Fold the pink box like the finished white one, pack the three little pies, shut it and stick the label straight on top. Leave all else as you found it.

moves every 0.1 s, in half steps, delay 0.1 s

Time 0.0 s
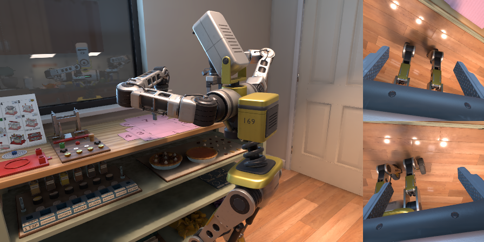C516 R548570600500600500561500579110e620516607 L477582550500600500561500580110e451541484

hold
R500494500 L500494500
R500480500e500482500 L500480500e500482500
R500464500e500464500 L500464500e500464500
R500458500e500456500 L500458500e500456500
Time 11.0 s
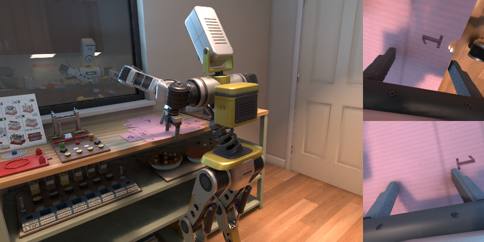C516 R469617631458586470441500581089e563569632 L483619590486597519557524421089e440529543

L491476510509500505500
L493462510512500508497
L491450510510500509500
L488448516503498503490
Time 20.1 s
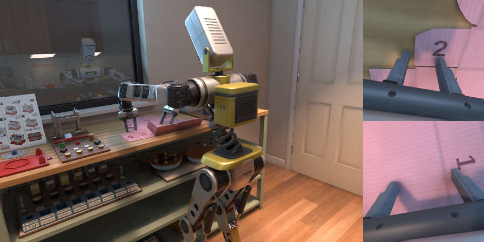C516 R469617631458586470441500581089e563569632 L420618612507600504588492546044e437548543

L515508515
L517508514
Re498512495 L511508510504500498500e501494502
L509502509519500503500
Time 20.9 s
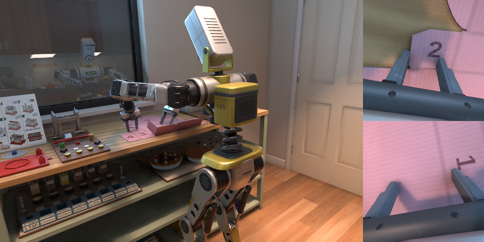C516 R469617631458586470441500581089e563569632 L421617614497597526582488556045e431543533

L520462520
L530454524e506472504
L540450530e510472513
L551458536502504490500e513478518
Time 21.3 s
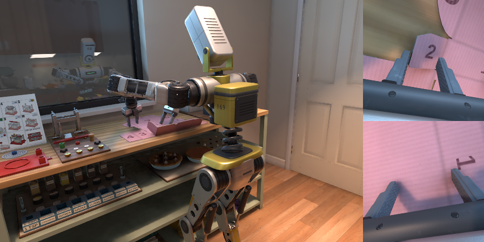C516 R469617631458586470441500581089e563569632 L424607616492594532575484565045e430537529

L547466536503504488496
L544476535509506481500
L544488535512508473485
L543504531514508467500
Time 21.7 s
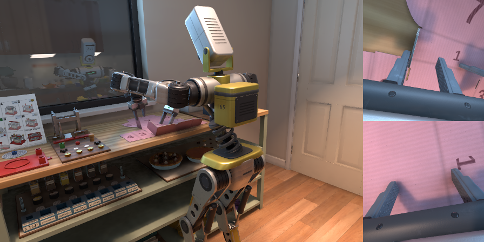C516 R469617631458586470441500581089e563569632 L434600623504593537575473561044e432535533

L541518532516508467473
L535532530511510471500
L533544525504512479493
L527548521499510487500
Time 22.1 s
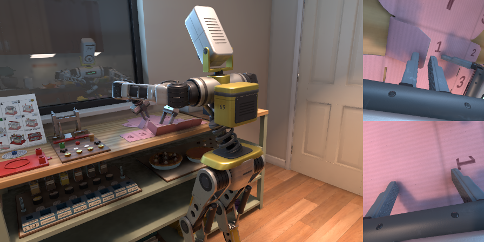C516 R469617631458586470441500581089e563569632 L443605629526586543570452552010e432544534

L519546518497506493500
L512536512
L507524506497500499510
L505504487495500502500e495488494
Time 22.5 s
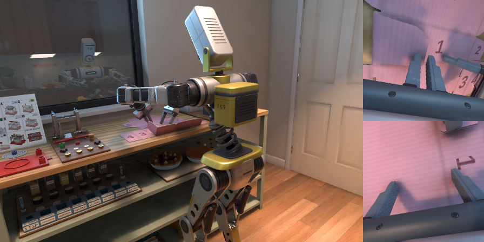C516 R469617631458586470441500581089e563569632 L447613632532585541570450550010e435551540

L506488464492502506524e483466477
L506470436487504510500
L505462414479504512500
L494464398472506515500
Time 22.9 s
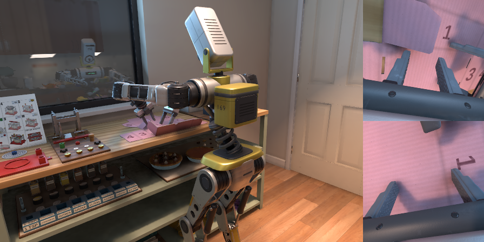C516 R469617631458586470441500581089e563570632 L449608622528590533574458553044e432545535

L474476387466508517500
L446488393471510518500e484464450
L423496405479512516500e484476446
L410500416487514515500e485488441
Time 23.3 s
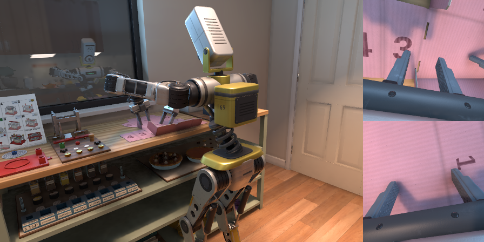C516 R469617631458586470441500581089e563569632 L442603599517598513581479554044e428535523

L408504421489514514500e486498440
L415514433491512510500e490504452
L429526444493510508500
L453536464
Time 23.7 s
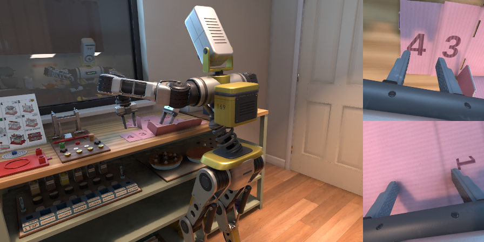C516 R469617631458586470441500581089e563569632 L423605582509599505587490548044e425534511

L475538483
L488526497
hold
hold
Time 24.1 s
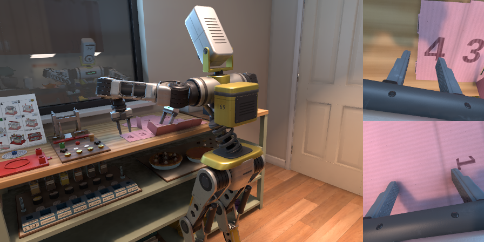C516 R469617631458586470441500581089e563569632 L419610579508600504588491546044e424537508

L499502503
L499504503
L500520504
L501538506
L503540507
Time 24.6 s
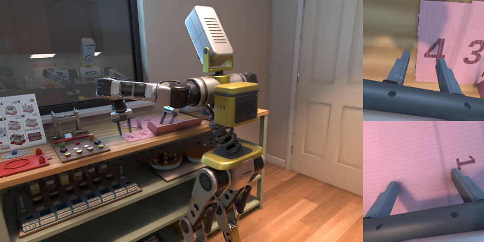C516 R469617631458586470441500581089e563569632 L419613579508600504588491546044e424538508

L503530507
L503520507
L502514505
L509508509
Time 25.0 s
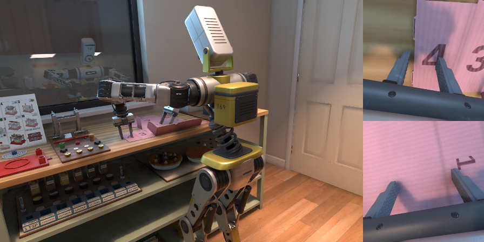C516 R469617631458586470441500581089e563569632 L420618580507600504588492546044e424541510

L515508513
L517508514500502500500
L511506510502502499500e501494508
L509502509518500501500
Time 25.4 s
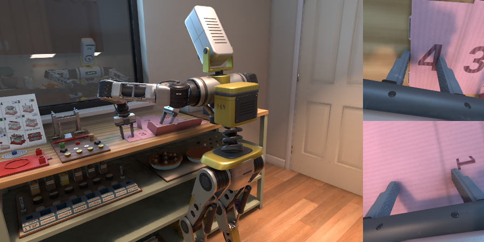C516 R469617631458586470441500581089e563569632 L421618581505600503588494547046e424541511

L509496511537496505500
L509490516543474507500
L509486520537454505500
L513474520524464500500
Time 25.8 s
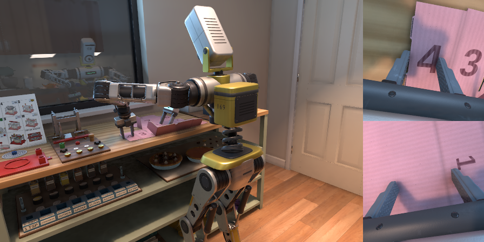C516 R469617631458586470441500581090e563569632 L421617582496597526582488557046e423540501

L517464519512486497500
L527456525
L535452530
L547456536505504491500e503480521
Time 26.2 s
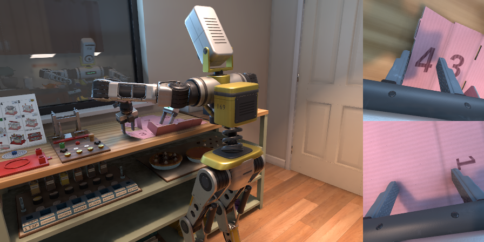C516 R469617631459586470441500581090e563569632 L423608584491594532575485565046e423538497

L549466537505506487500e503482521
L549474537505508482500
L551482541507508477500
L550486539510506474500
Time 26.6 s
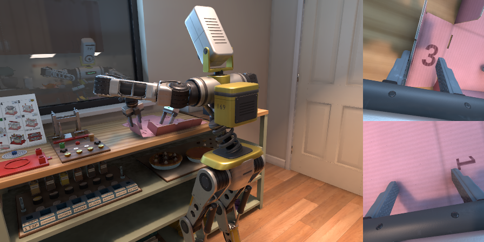C516 R469617631458586470441500581090e563569632 L434601591502594535576476561045e424535502

L547488536511508471500
L541488532508510474500
L536486528505512478500
L531484526502510484500
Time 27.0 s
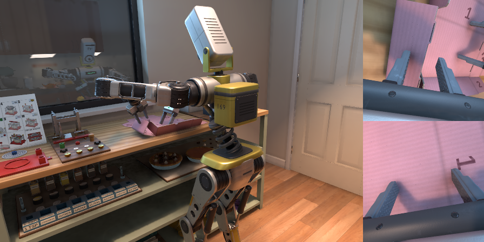C516 R469617631458586470441500581090e563569632 L443597598521589540573458554045e424537505

L526484523499506487500
L519476518494504496500e505482522
L511464510491502504500e508470523
L507450510490502507500e510464522
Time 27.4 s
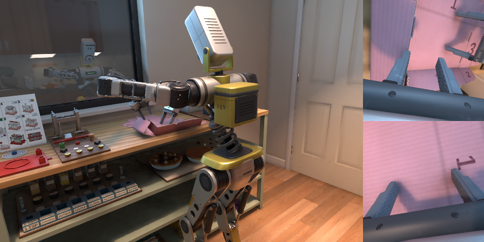C516 R469617631458586470441500581090e563569632 L449592601528589536573455552044e424536510

R502536495 L507444510489504509496
R502522495 L509464511491526515500
R503504497503500497460 L513492514496552520500
R514486502501506493460 L514508516498566521500
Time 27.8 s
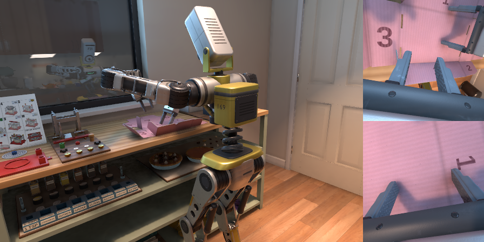C516 R469617631459586470441500581090e562569632 L451583603524593527583466543040e427529516

R529464511498516490460 L515508515501568522500e516494545
R545434522497526484500 L517508514501568522500
R561418528495536478500 L515510515500568520540
R575420521495550474500 L513516514500568520540
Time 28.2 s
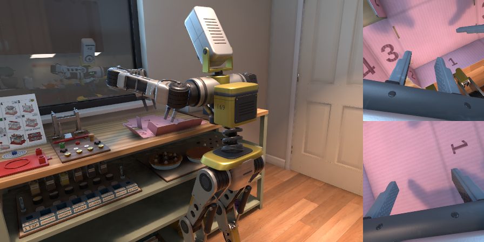C516 R477607634463590475454506589085e567565635 L455584607520597515598481496041e430529526

R588434505495562469471e564448520 L513524514500568520540
R593460483496570471500 L515534513499568518529
R594486465499574472500 L512548512498568516500e517518538
R594500456499576472500 L509566511499566513500e516524535
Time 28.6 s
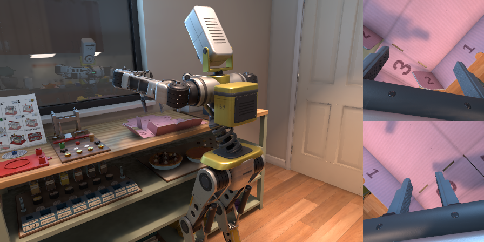C516 R496595633473595487502514599040e580555639 L458590610512599506585493448110e434531535

R596502455499576472500 L508580512499562513500e515532533
R596502455499576474500 L506590508500544509500e511538524
R595504453499574474460 L503590503500522504500
R583524456498566477500 L500576500
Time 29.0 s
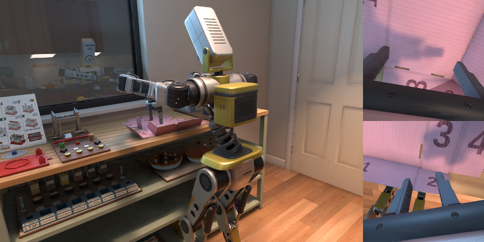C516 R516595624488599498557508582040e592551640 L459608612505600502559498419110e437538542

R569546463499556478500 L500556500
R543562479499534487500 L501544502
R516562493 L500538500500500500500
R502542499499502498500e504512498 L499532498
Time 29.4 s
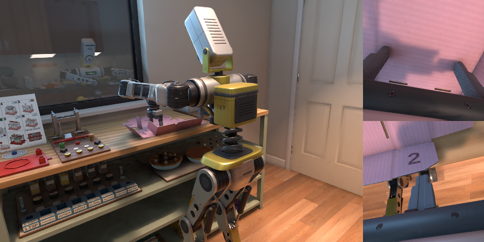C516 R529605617499600500582500558000e597554639 L459618612504600503558500419109e437544543

R496518502
hold
hold
hold
hold
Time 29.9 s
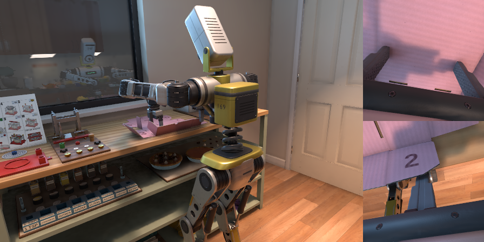C516 R529608617500600500582500558000e597556638 L459618612504600503558500419109e438544544

L499532498
R495502504
R494502505
R495502504
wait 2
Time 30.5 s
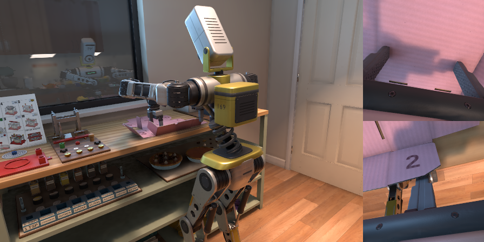C516 R528608617500600500582500558000e597556639 L459618612504600503558500419109e438544544

R484516509
R473530519500498500500
R476530530
R482526543
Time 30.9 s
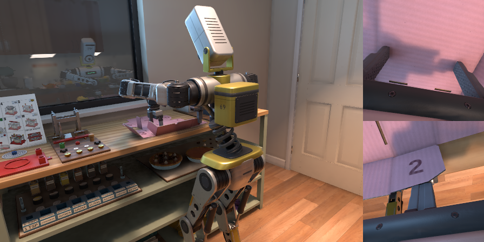C516 R526610619499600500581500559000e595557639 L459618612504600503558500419109e438544544

R479530555
R476534559498502495500
R459508545
R446500535
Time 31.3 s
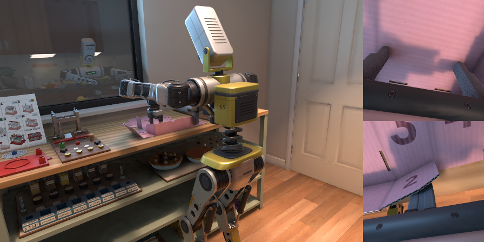C516 R521614629500600500581500558000e593558639 L459618612504600503558500419109e438544544

R438500523
R436500509
R437500491e441498496
R441502476e445496494
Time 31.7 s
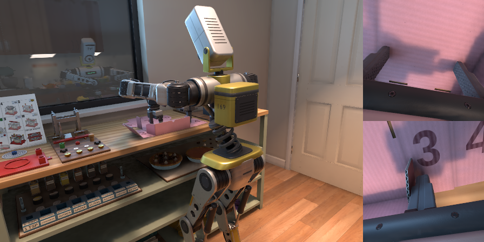C516 R508614632500600500581500558000e581559639 L459618612504600503558500419109e438544544

R451502465
R463504457
R477504458
R487504462
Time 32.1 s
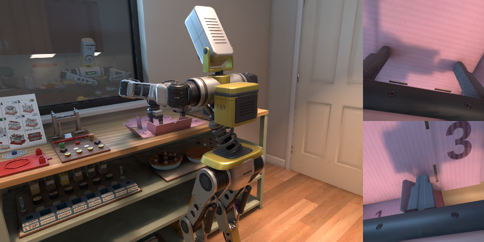C516 R499614623500600500581500558000e570559637 L459618612504600503558500419109e438544544

R496502471
R497500484
R488492508
R476482535498500501540
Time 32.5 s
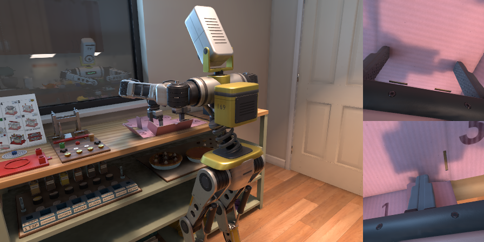C516 R498613618500600500581500558000e568559636 L459618612504600503558500419109e438544544

R468472567498498501540
R468468591498496501540
R481474609497492503513
R498484617495488504500
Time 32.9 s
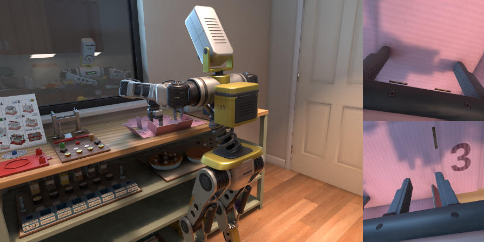C516 R492607633499600499580501560044e565556636 L459618612504600503558500419109e438544544

R506488622495488504500e505482502
R510494620496488506500e492484501
R514508605498490505500e491492500
R517520587497492503500
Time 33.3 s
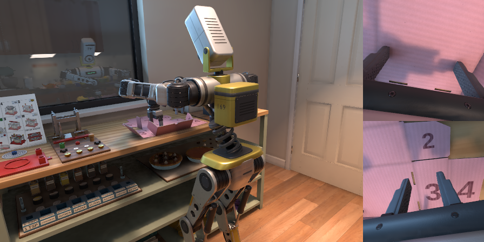C516 R495604658495600495574507567044e565553636 L459618612504600503558500419109e438544544

R516532556
R515536528500498500500
R508526512
hold
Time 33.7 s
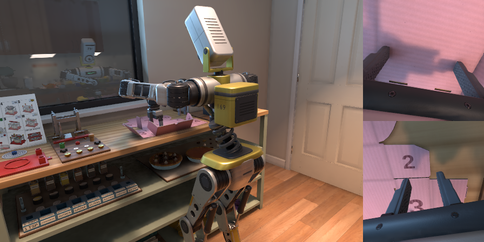C516 R498610668494600494572508569044e564554636 L459618612504600503558500419109e438544544

hold
hold
hold
R499504503
R499506503
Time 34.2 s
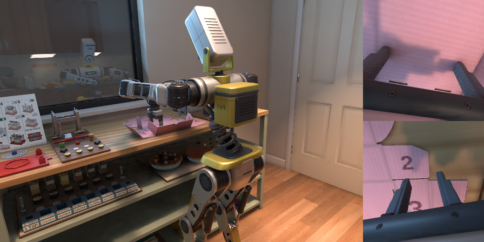C516 R498610668494600494572508569044e564555636 L459618612504600503558500419109e438544544

hold
R497506503
hold
hold
R494522501
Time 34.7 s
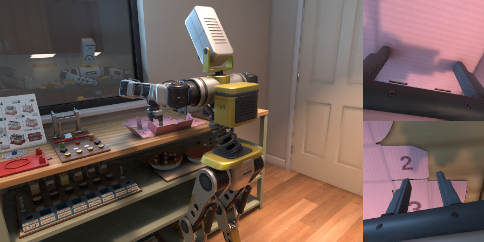C516 R499610668494600494572508569044e564555636 L459618612504600503558500419109e438544544

R493540499
R493542499
R493530499
R493520499
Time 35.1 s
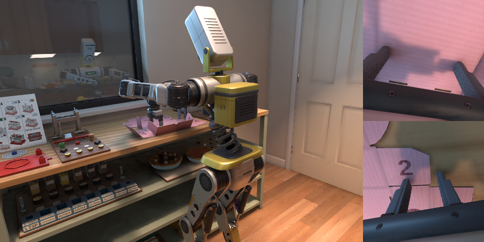C516 R498617668494600494572508569044e563558635 L459618612504600503558500419109e438544544

R493514499
R487510495
R478510490
R477510488
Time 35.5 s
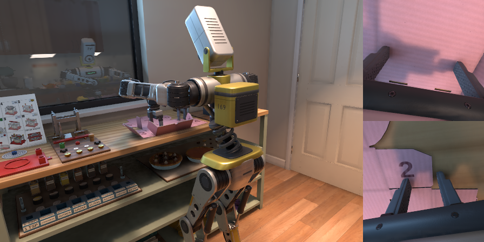C516 R497618667495600495572507569044e562559635 L459618612504600503558500419109e438544544

R484510494500498504500
R487504495508500518500
R485496496517506534500
R480492496520526539500
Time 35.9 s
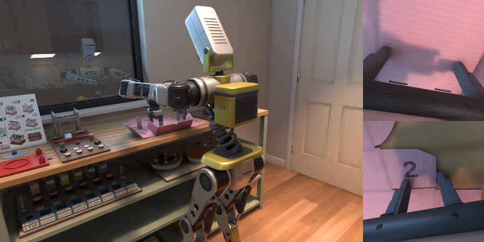C516 R496618666488599502573508568045e565559635 L459618612504600503558500419109e438544544

R477486497516544535500e560502511 L501532497
R477474493508534523500
R475462487
R466452478
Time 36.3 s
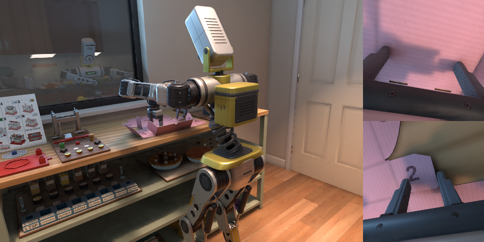C516 R494613667472594518585515551045e578560638 L459618612503600503559500419109e438544544

R458450470
R448456462492496506500
R450466466488496508497
R453478468482494514500
